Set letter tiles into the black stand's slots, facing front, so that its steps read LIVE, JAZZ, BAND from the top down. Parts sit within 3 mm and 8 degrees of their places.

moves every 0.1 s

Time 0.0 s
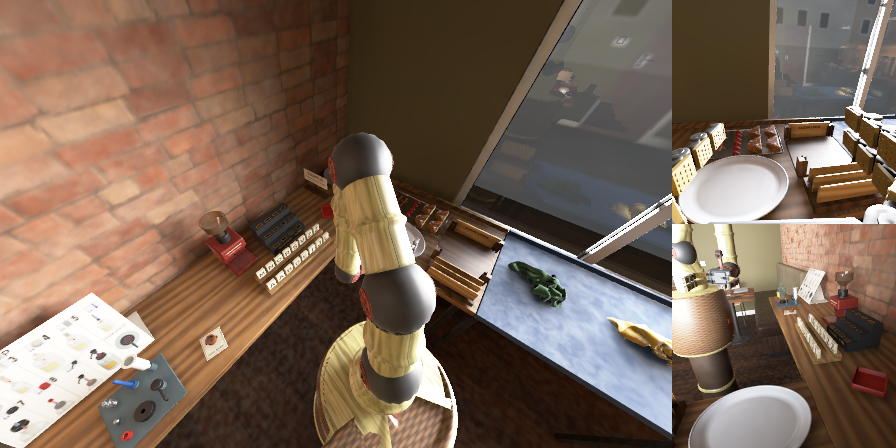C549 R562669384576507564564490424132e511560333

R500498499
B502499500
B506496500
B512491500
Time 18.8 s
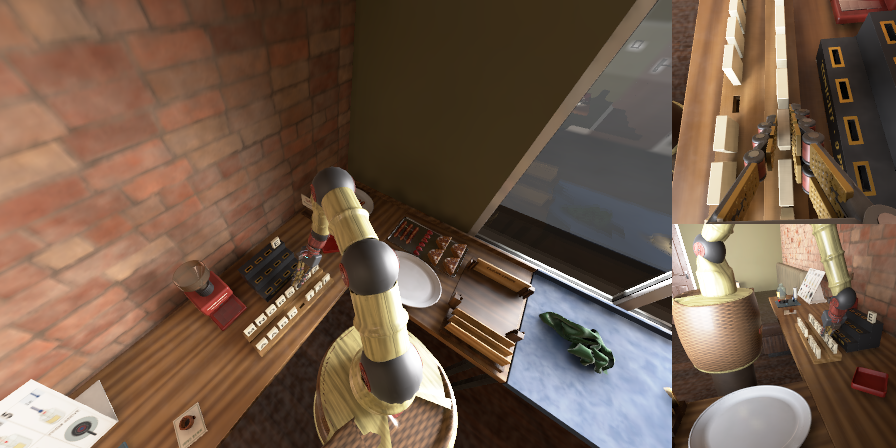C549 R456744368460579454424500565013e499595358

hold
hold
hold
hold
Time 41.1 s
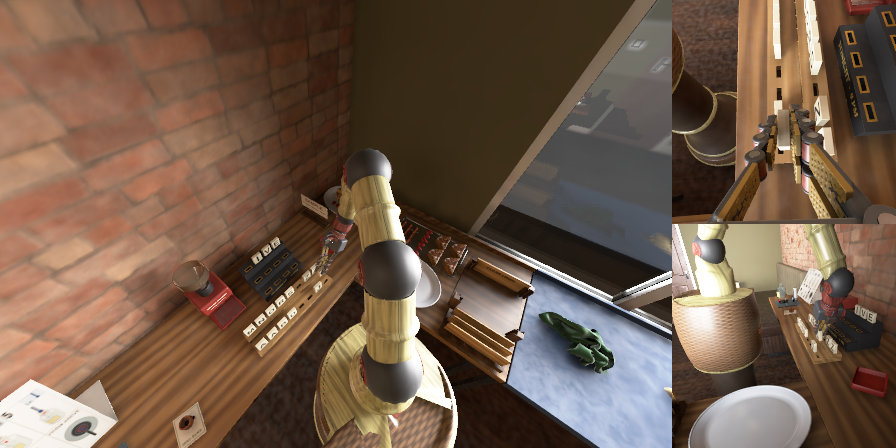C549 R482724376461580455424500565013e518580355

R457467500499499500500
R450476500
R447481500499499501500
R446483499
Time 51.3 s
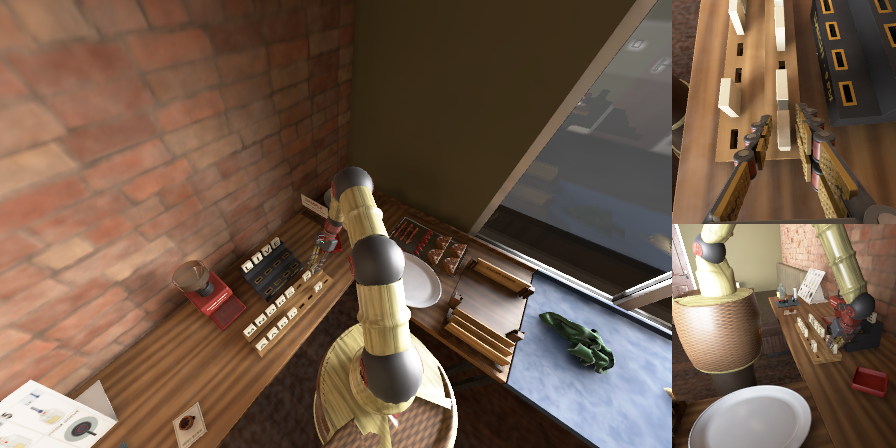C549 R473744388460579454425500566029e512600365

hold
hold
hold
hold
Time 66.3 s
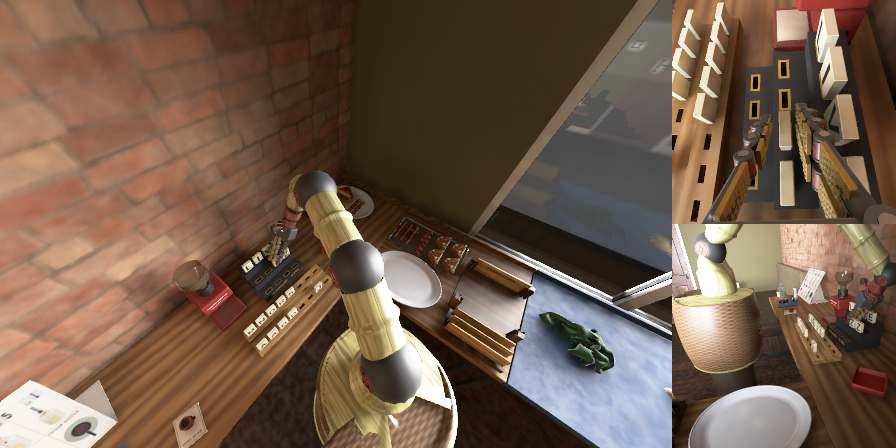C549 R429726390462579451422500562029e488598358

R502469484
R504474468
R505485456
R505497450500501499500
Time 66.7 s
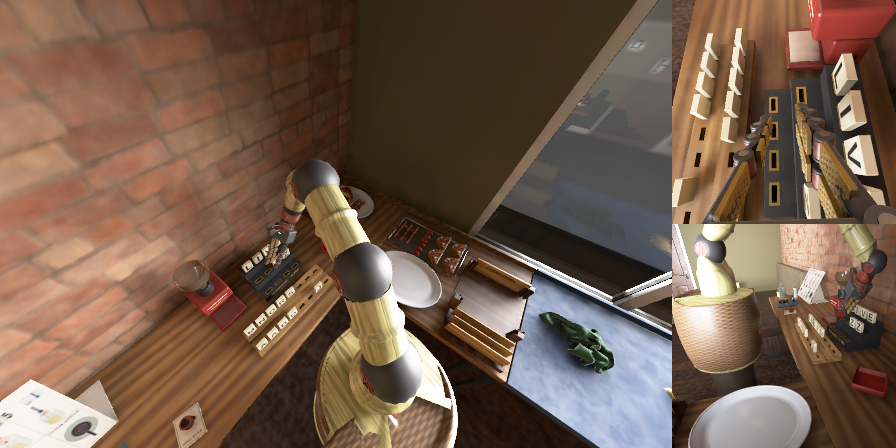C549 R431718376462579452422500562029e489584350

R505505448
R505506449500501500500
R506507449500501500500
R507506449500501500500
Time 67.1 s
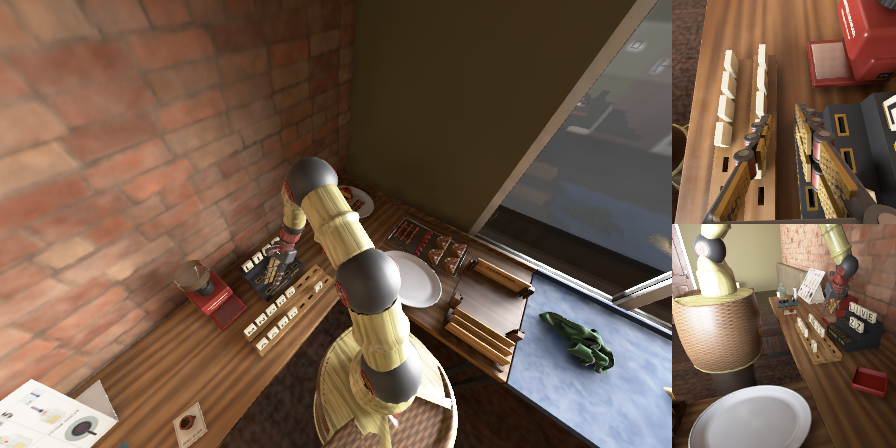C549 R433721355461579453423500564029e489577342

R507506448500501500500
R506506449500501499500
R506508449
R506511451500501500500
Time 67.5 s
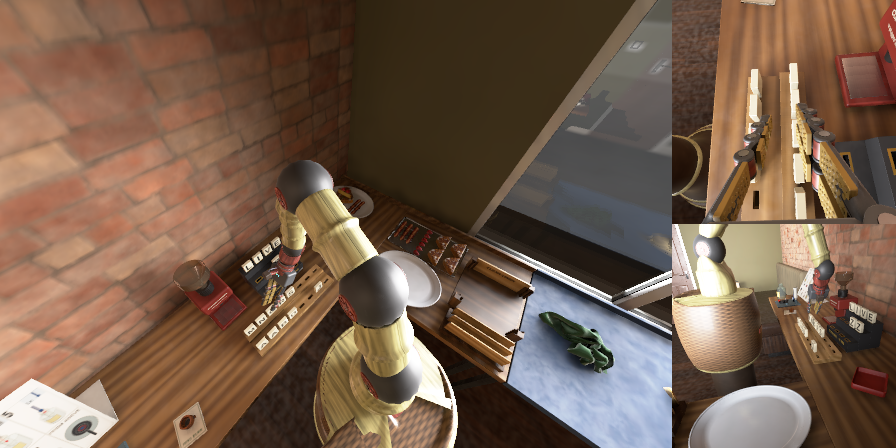C549 R435725333461580454424500565029e486573334

R506515455
R506517461
R505517471
R504515481
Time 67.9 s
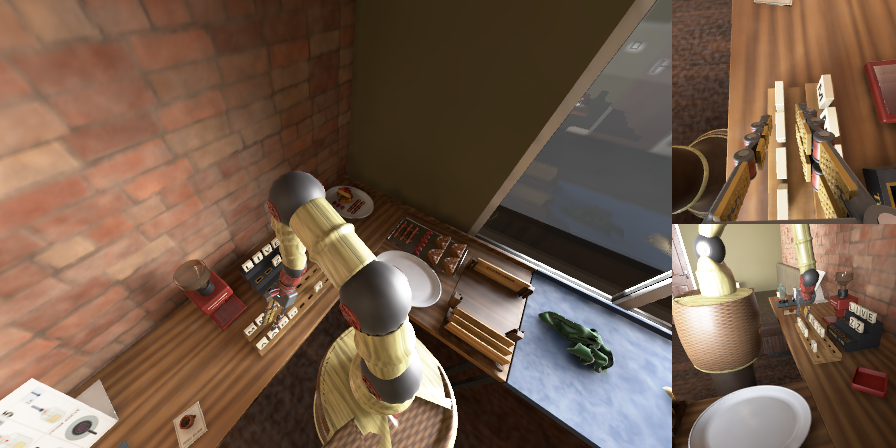C549 R437733319461580455424500565029e482576329

R502508491
R502502497
Re492499507
hold
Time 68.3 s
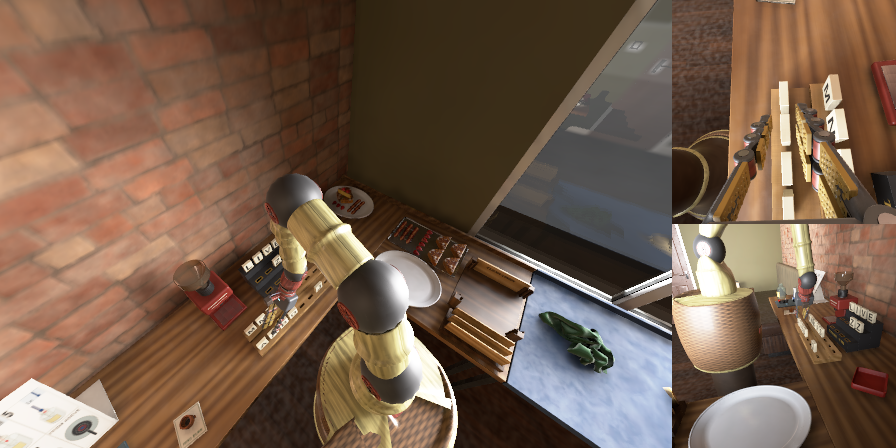C549 R437735317461580455424500565029e481578330

R501498500
R501500499
R499508497e492509505
R497516495e488517508
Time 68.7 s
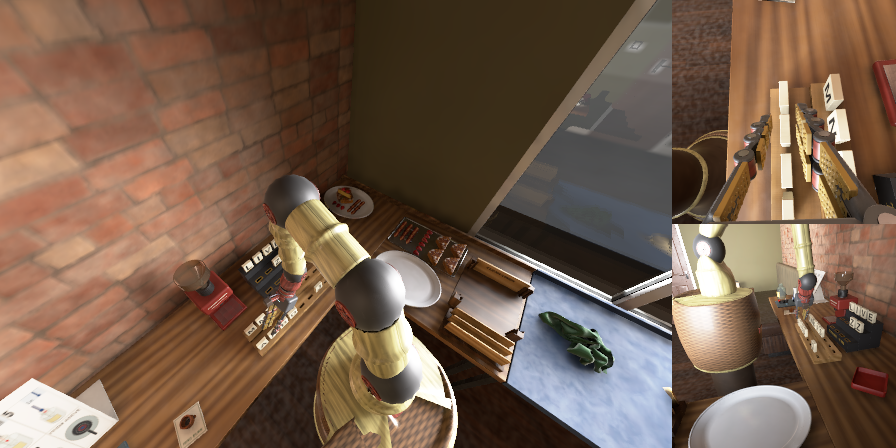C549 R436738317461580454424500565029e479580331

R497522495e485521509
R498522497501500500500e488521508
R500517499
R501511499
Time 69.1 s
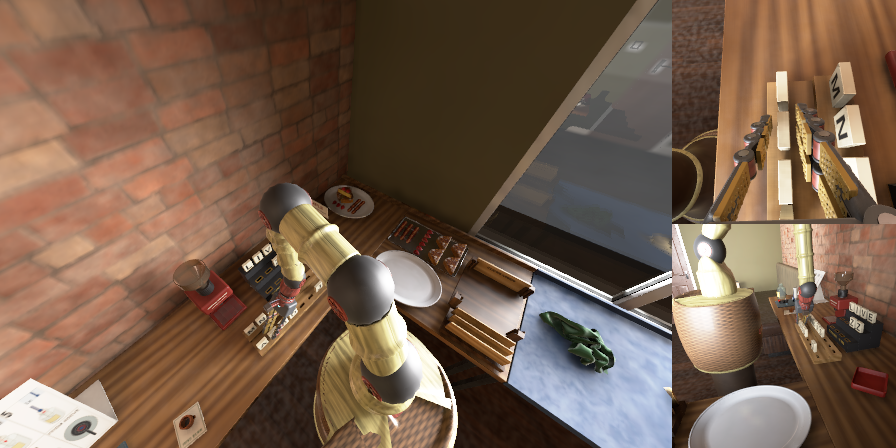C549 R435746315461580455424500565029e475587333

R502504499
hold
hold
R501499500
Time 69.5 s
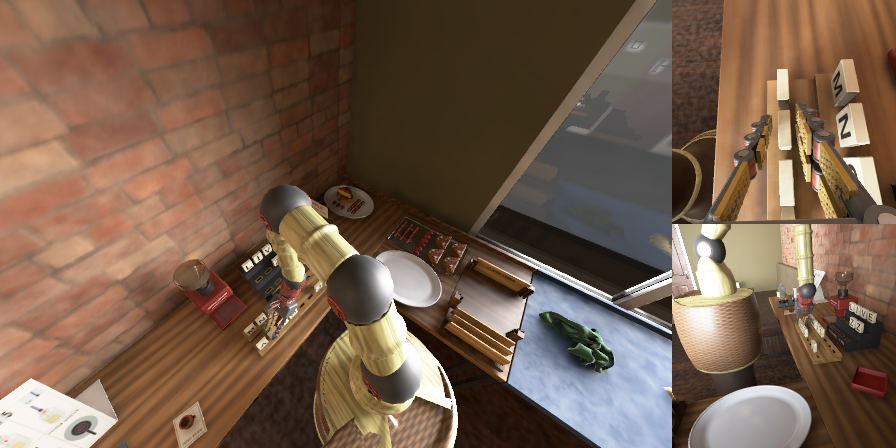C549 R435747315461580455424500565029e475588334

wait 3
R502499500
hold
hold
R501498500
hold
R501498500500500500471
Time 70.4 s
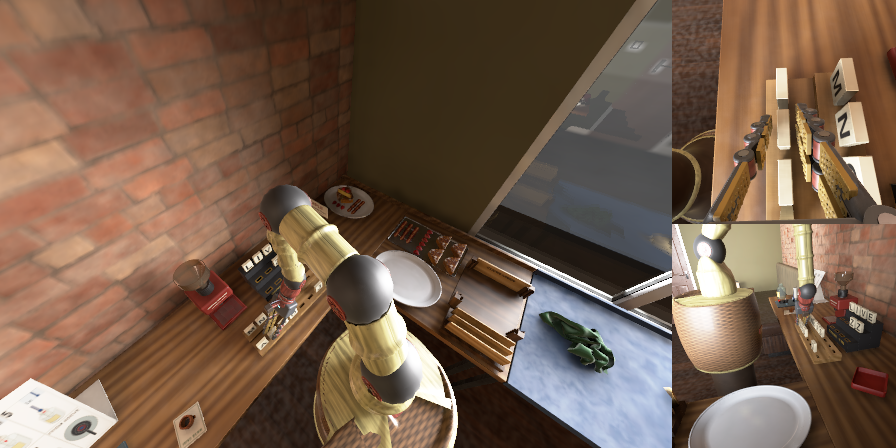C549 R435747316461580455424500565029e475588334

hold
hold
hold
hold
hold
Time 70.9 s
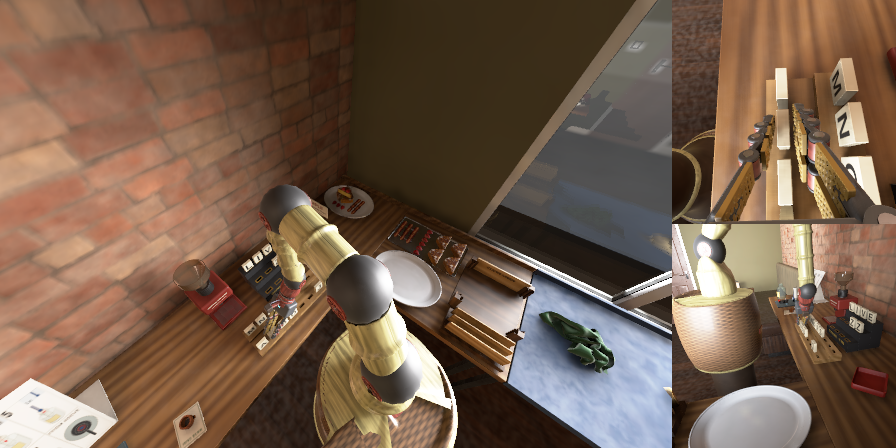C549 R435747316461580455424500565018e475588334

hold
hold
hold
hold
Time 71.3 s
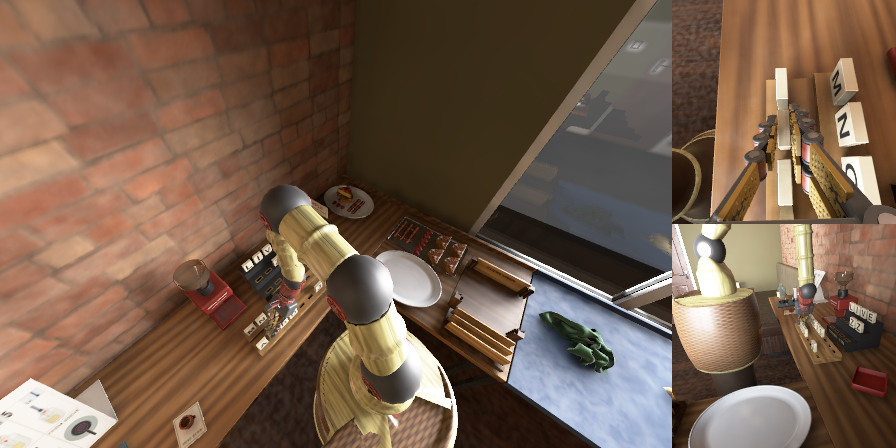C549 R435747316461580455424500565013e475588334

R502495499
R502487499
R501476500
R501466500
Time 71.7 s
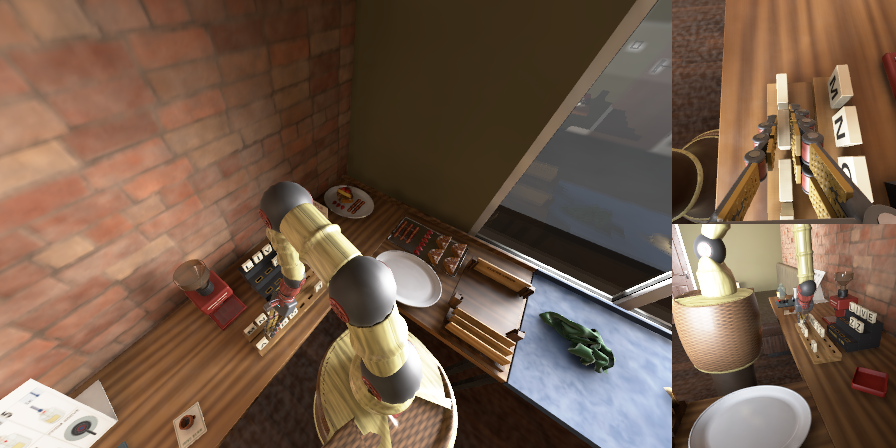C549 R435742315461580455424500565013e476584332

R500458504
R498452511499499500500
R495455524
R493465539499498500500
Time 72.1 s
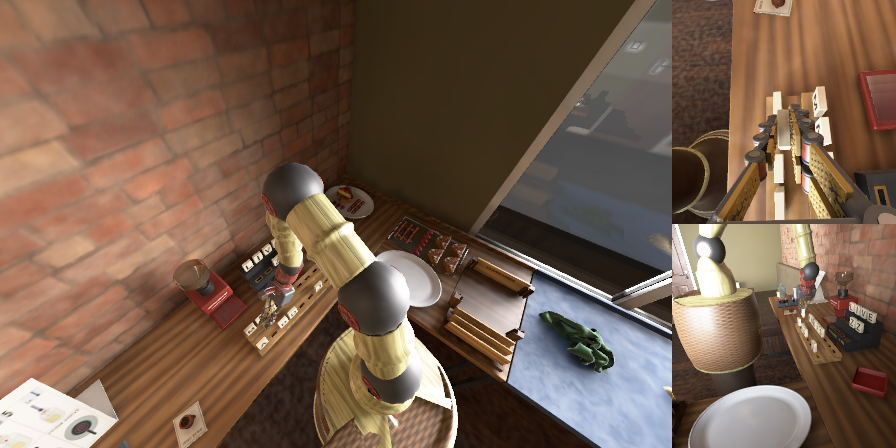C549 R434724321461581455424500565013e483569327

R490476549
R488483554
R488487554500499500500
R489487553
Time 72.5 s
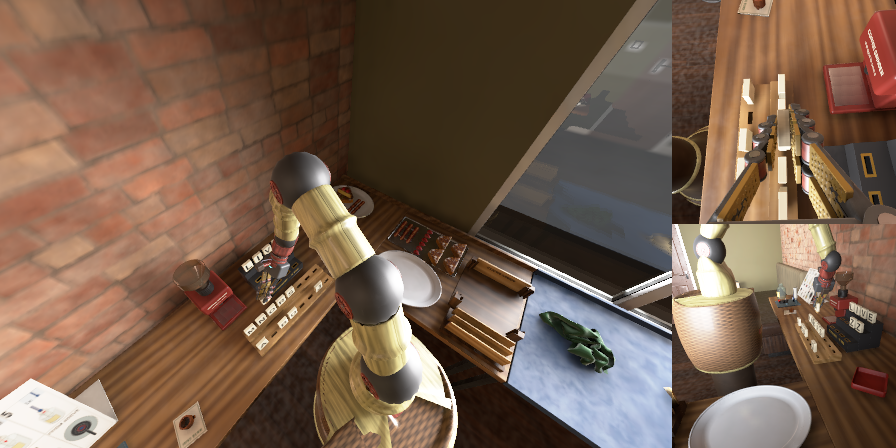C549 R429716342462580453423501563013e485569333

R490488553501499500500
R490490554501499500500
R489493553
R489497550
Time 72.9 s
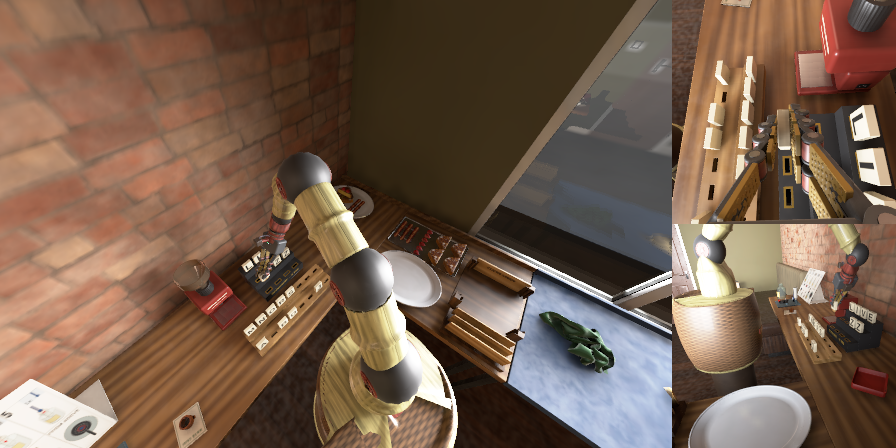C549 R423712365464580453422501562013e485575342

R491499542
R494501531
R497500518
R500499506
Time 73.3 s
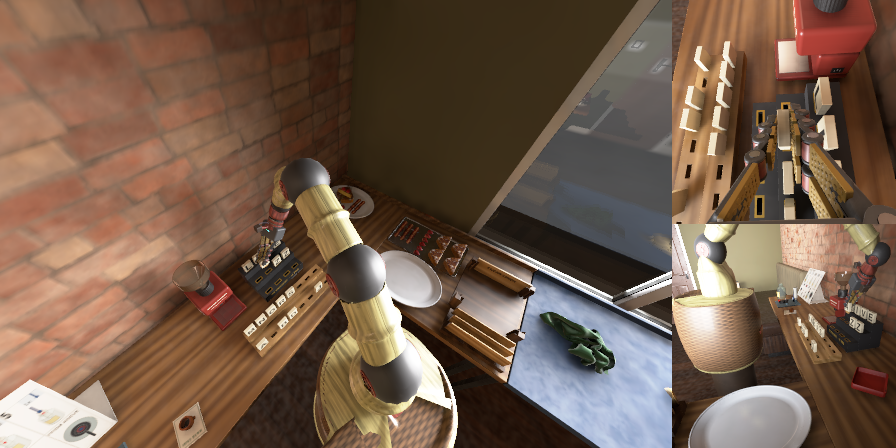C549 R421713379463580453422501562013e484582348

hold
hold
hold
R500499500500499500500
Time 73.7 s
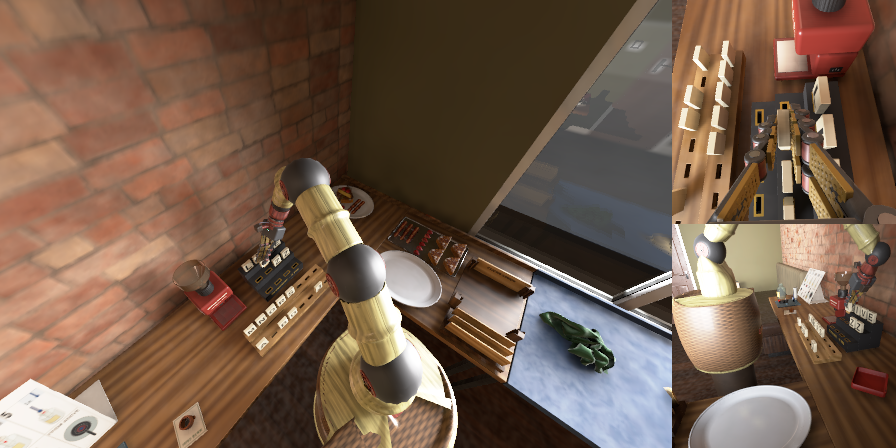C549 R420713380463580454422500563013e484582348

R501501500
R501510500499500501500
R502520500
R502524500499500501500
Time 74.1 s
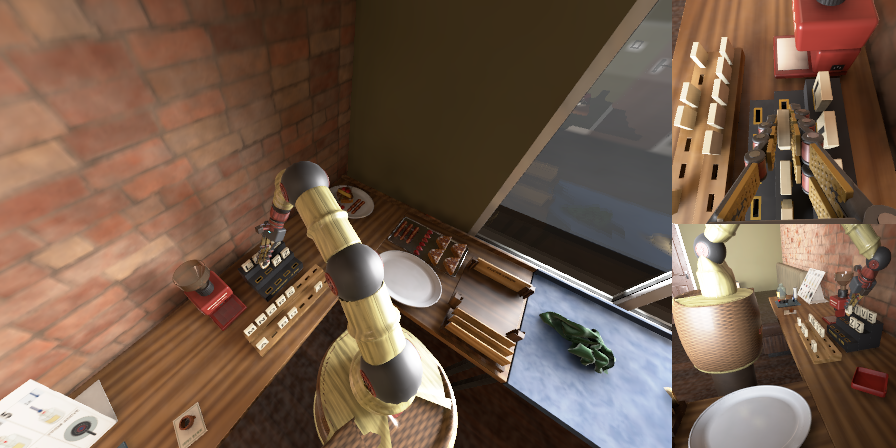C549 R420718380463580452422501562013e483586351

R501522500
R501516499
R501510498
R501506498
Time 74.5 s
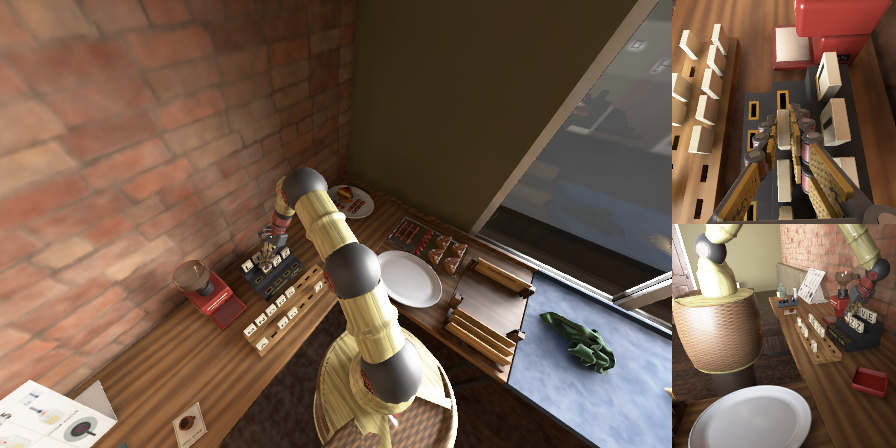C549 R420726380463579452421500562013e482592353

R501506499
R501506500
R501506500
R501504499
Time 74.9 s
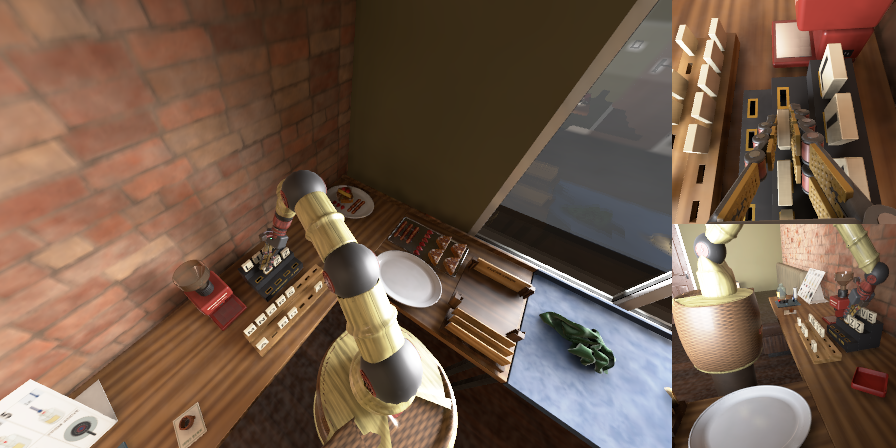C549 R420729380463579452421501562013e482594354

hold
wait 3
R501498500500500500516
hold
hold
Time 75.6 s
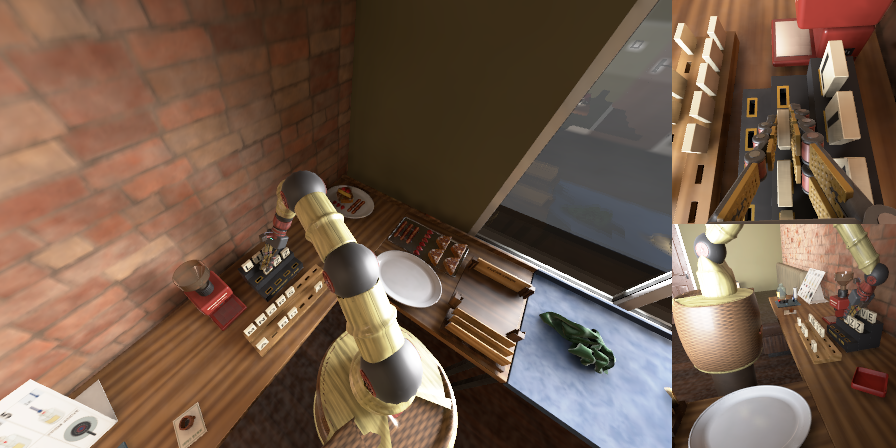C549 R420729380463579452421501562013e482594354

R501498499
hold
hold
hold
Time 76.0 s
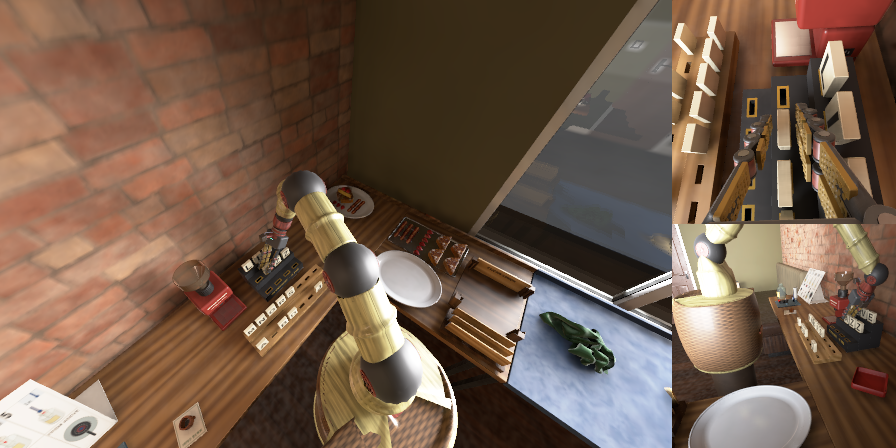C549 R420729380463579452421500562029e482594354

hold
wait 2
R501486499
R503473499
R512466498
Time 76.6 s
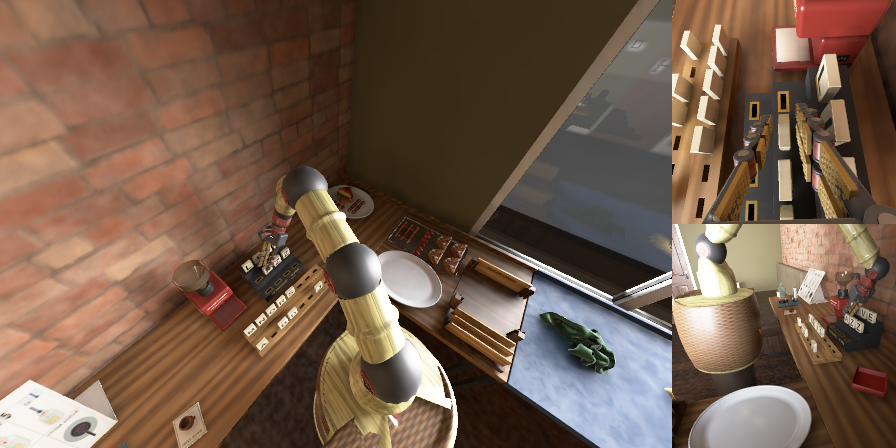C549 R421723380462580452422500562029e483590352

R525469494
R538483492
R547498491500501500500
R551509489
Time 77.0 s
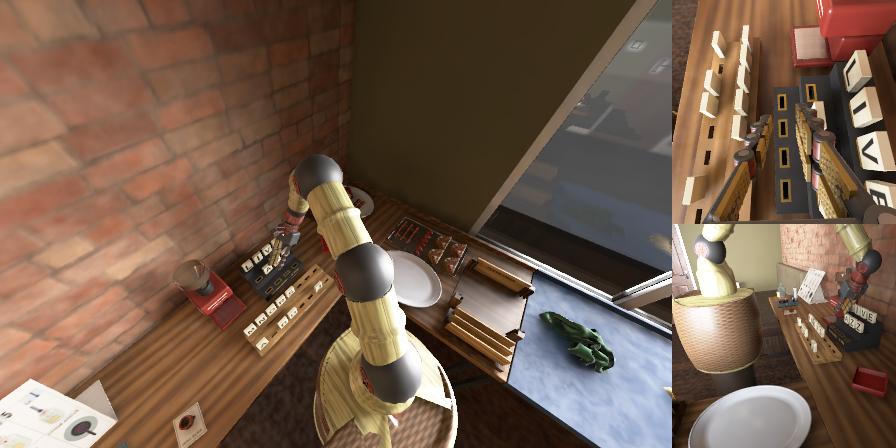C549 R437718377462580453422500563029e491581350

R551512490500501500500
R551513489
R550513489500501499500
R549513489500501499500
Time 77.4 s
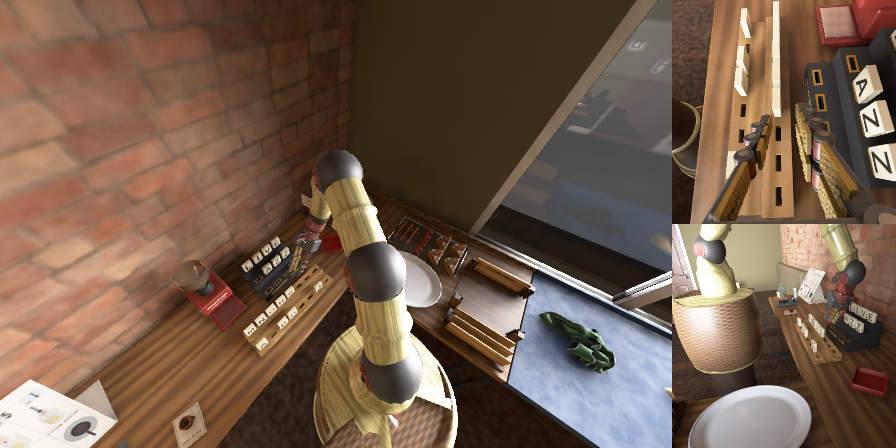C549 R459724372461579454424500565029e502579352

R548515489
R545517490
R540517491500500499500
R531516492
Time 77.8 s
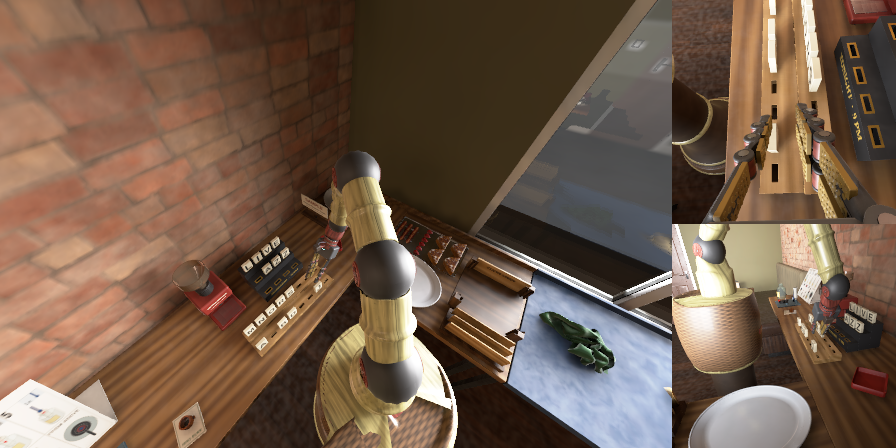C549 R477731369460579454424500565029e512582355

R521512494
R511507496
hold
hold
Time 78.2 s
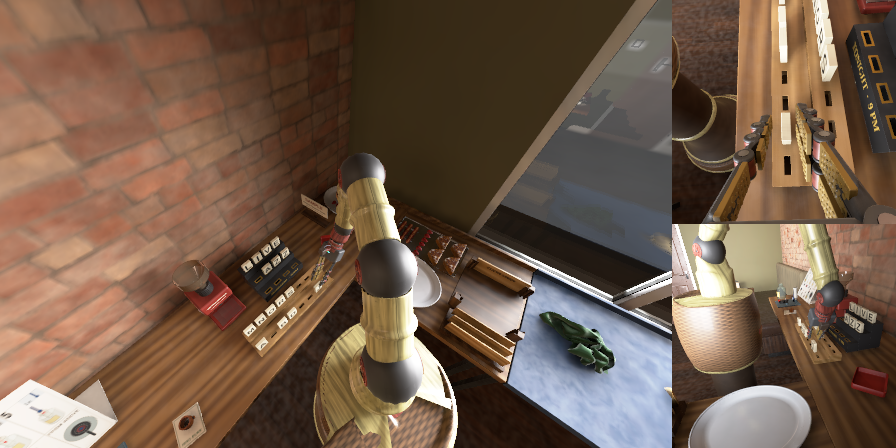C549 R481735368461580454424500565029e516584357

hold
hold
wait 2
R499498498
hold
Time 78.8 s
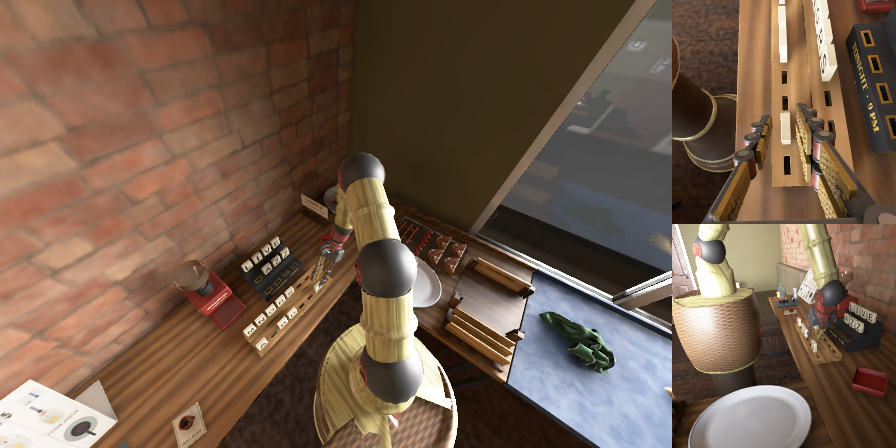C549 R481734368461580454424500565029e516584356

hold
hold
R497508496501501500500
R495517494
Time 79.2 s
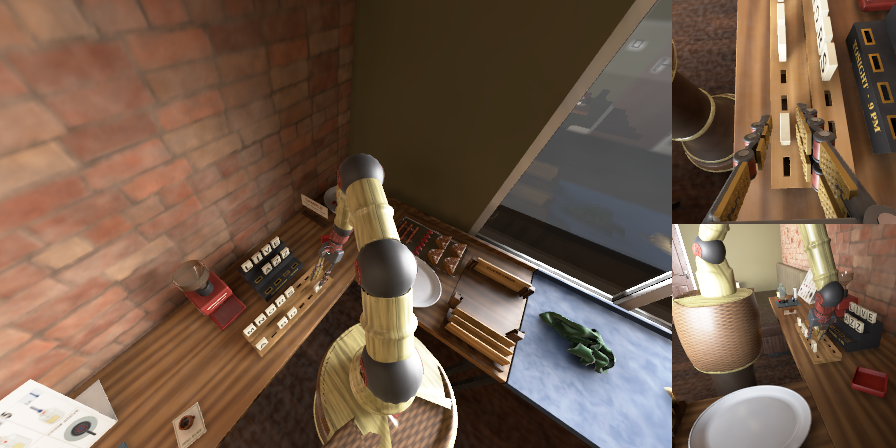C549 R480737367461580455424500565029e515585357

R495522492
R496522495
R498518495
R499512498
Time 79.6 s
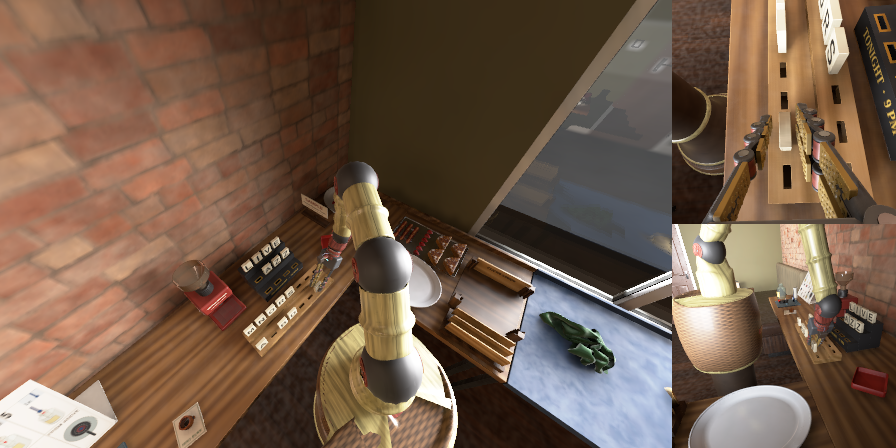C549 R479746365461580454424500565029e514592360

R500505499
hold
hold
hold
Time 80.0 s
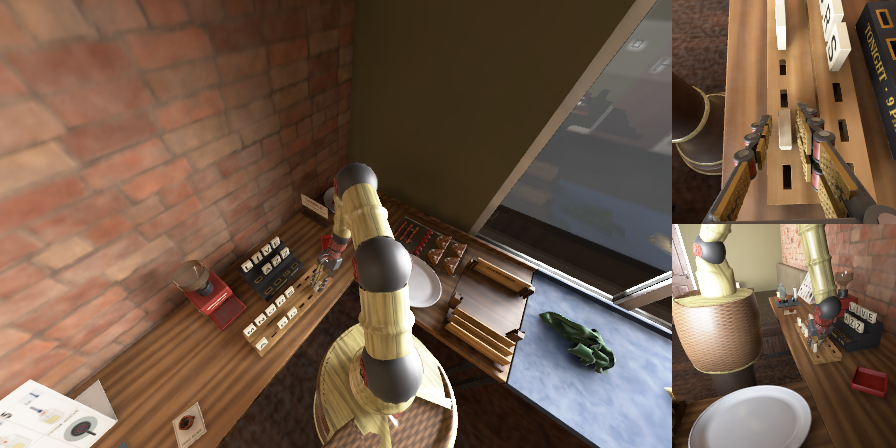C549 R479747365461580455424500565029e513593361

R499499498501500500471
hold
R500498499500500500500
hold
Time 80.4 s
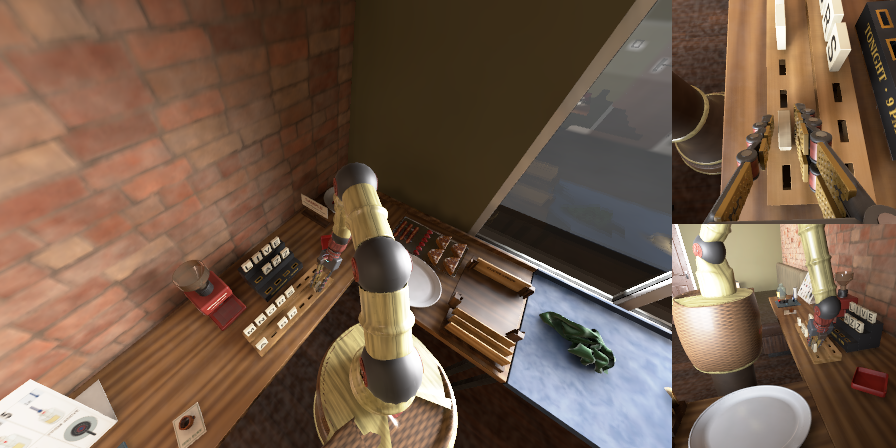C549 R478747366461580455424499565021e513593361

hold
hold
hold
hold
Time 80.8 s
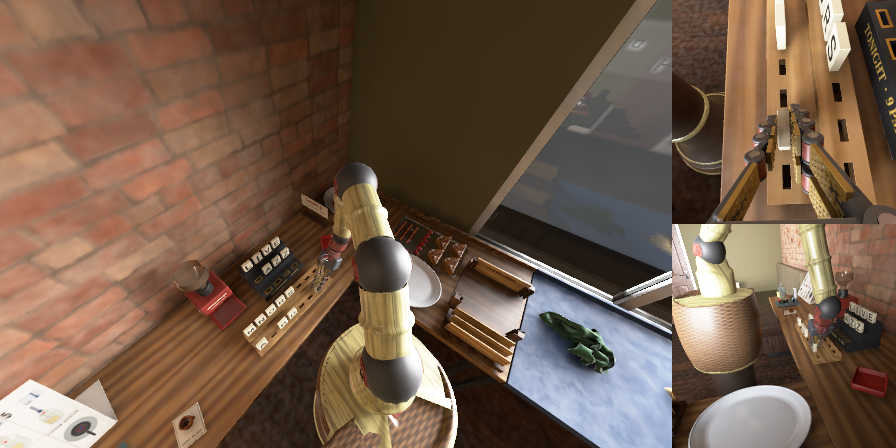C549 R478747366461580455424500565013e513593361

R500497498
R500492498
R500485499
R500475499
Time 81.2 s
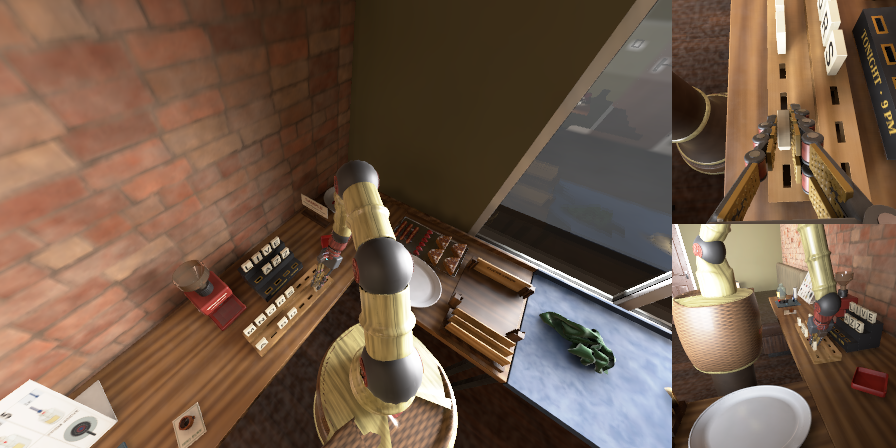C549 R479743365461580455424499566013e514591359

R499467499
R495459499
R489455499
R477459499
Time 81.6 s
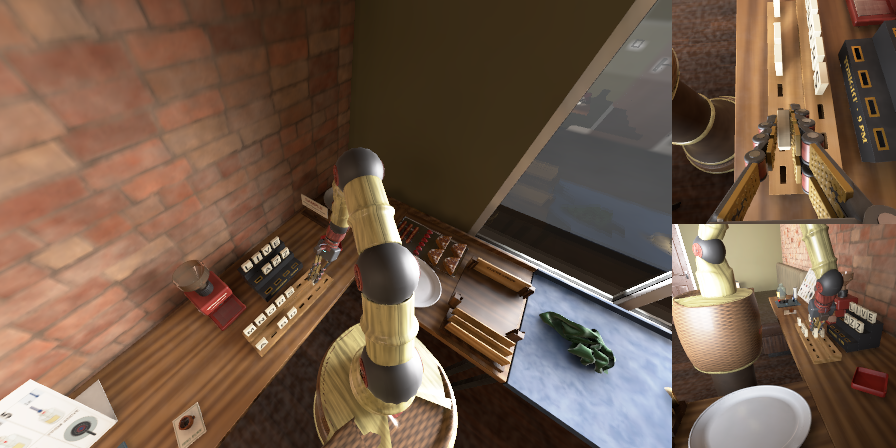C549 R475726366461581456425499566013e513578352

R465467500499499500500
R455477501499498500500
R450483502
R450487501500499501500
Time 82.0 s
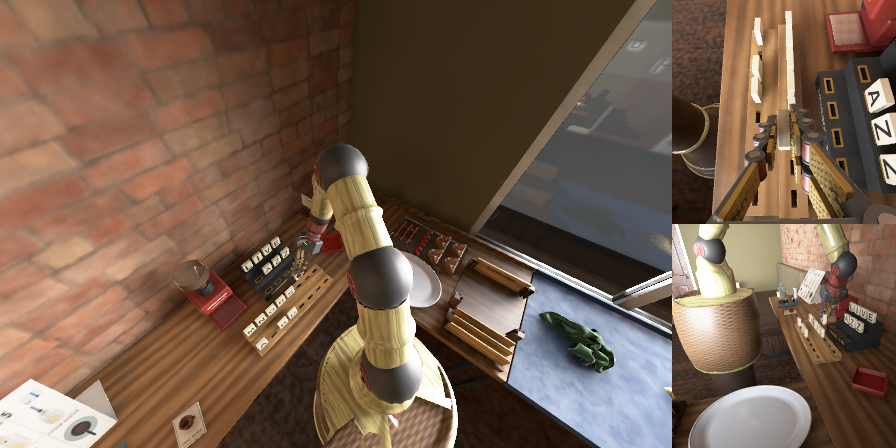C549 R456717367463581454423500564013e504573346

R451488501
R451489501500500501500
R450489501500499501500
R449491501
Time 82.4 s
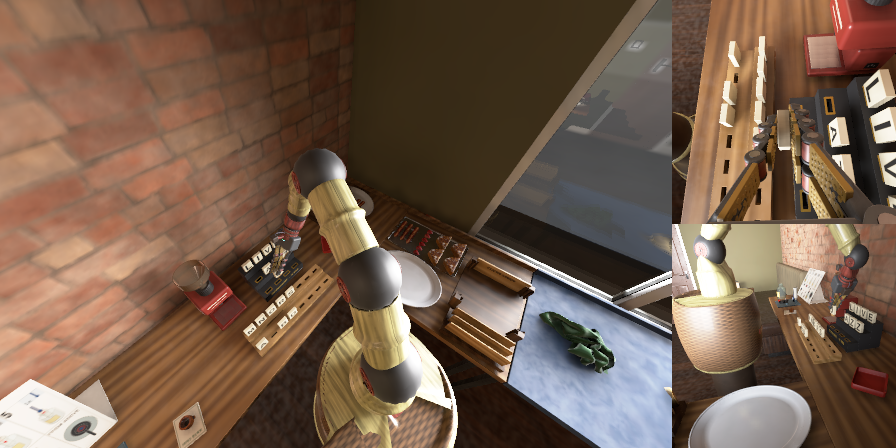C549 R435713368463581453422500562013e493573344

R450494502
R454497501
R459499501
R469500501
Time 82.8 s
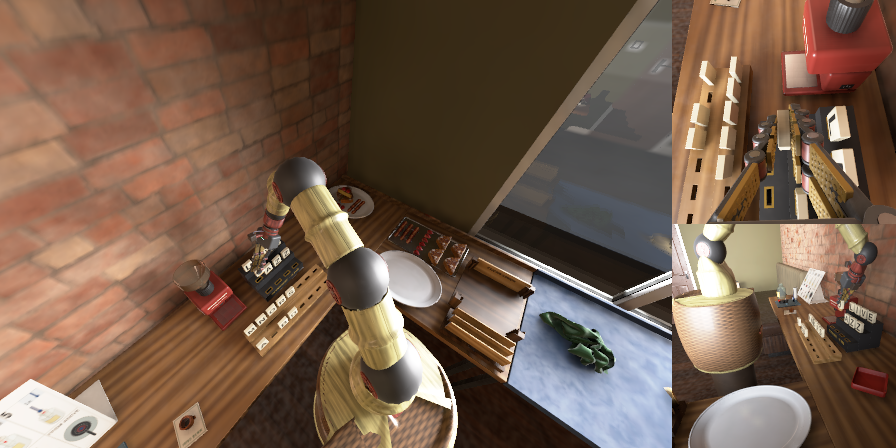C549 R416712368463580453422500562013e483577342

R479501501
R490500501
hold
hold
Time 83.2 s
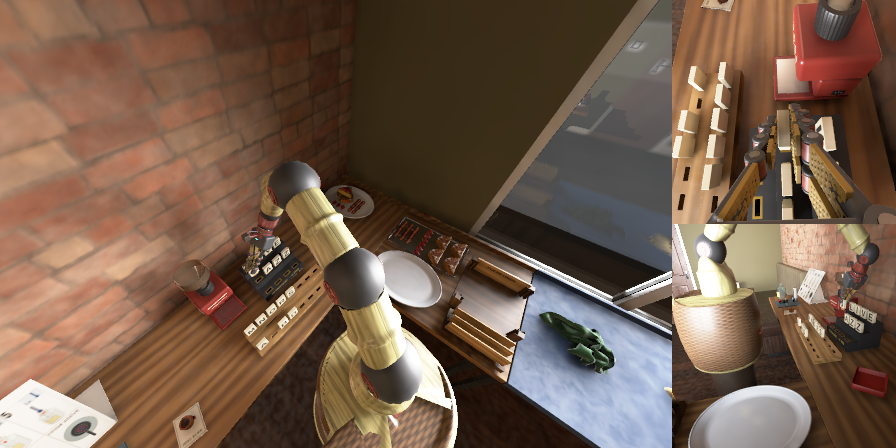C549 R411713368462580454422500563013e480580342

R502498500
hold
hold
hold
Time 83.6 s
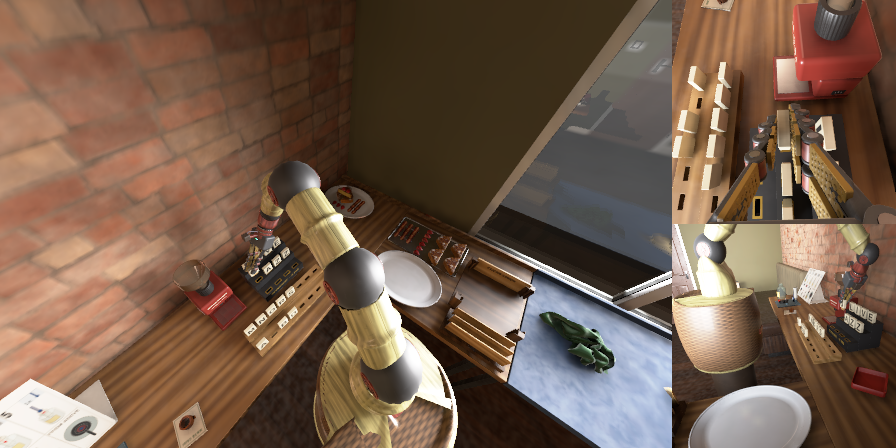C549 R411713368462580454422500563013e479580342

R502498501
hold
hold
hold
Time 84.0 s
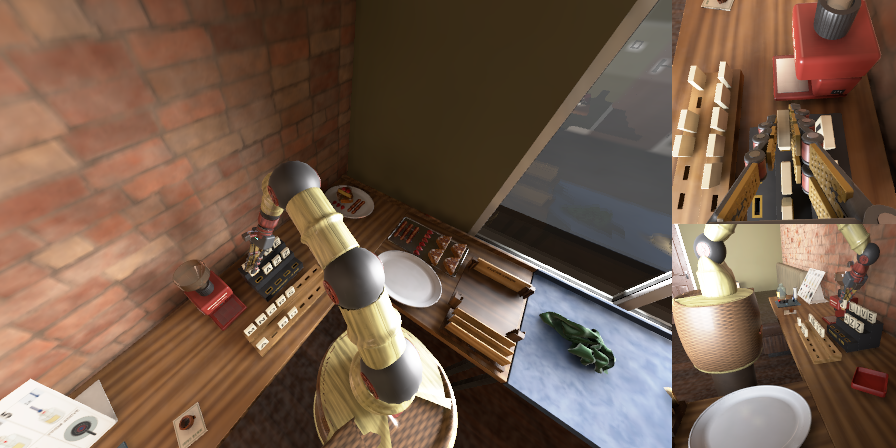C549 R411713369462580454422500563013e480580342

R503510499499499500500
R503521500
R503526500
R502522501499500501500
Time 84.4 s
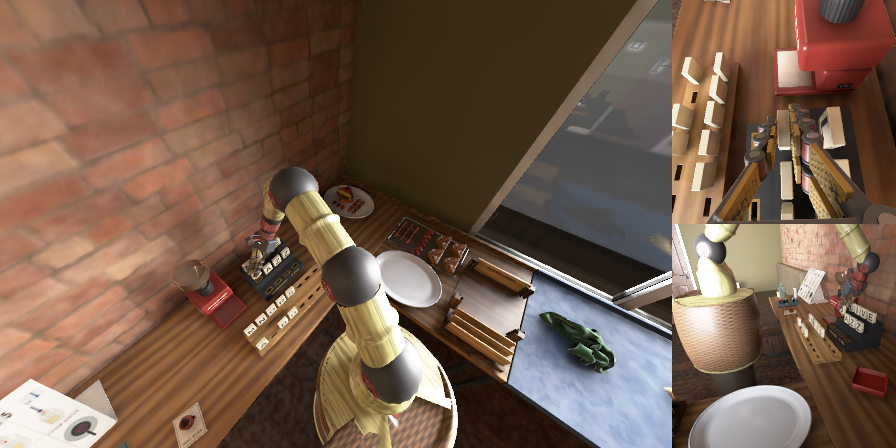C549 R412722369463580452421501562013e478586345

R502515499
R502510499
R502506499501500500500
R502506499
